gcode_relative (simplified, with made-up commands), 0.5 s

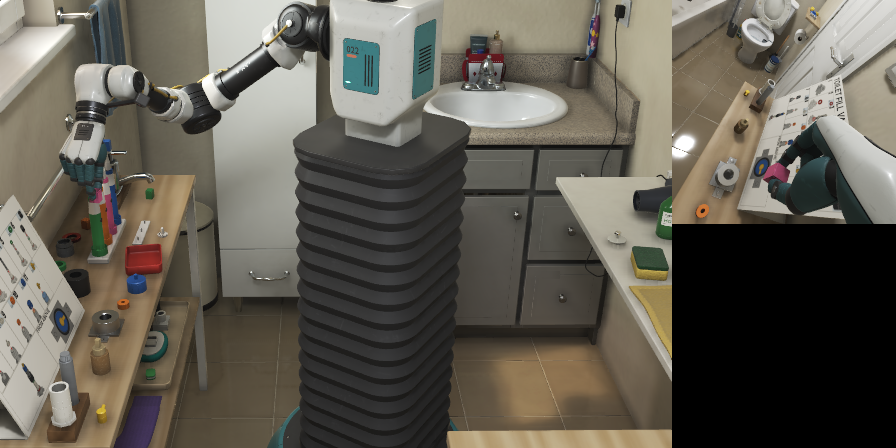R 488 -376 295, 1 0 -100, 90 43 1, 5, tips 16 32 124, 15 60 126, 7 45 62, -10 43 56, -22 42 51. Base. Camera 1608 929 1040, -75 -49 -44, -54 84 0

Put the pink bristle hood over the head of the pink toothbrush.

G91 G1 X-0.6 Y-0.1 Z0.2 A0.0 B0.0 C0.0 S0.0
M100 (base) -76.3 -75.3 1.8
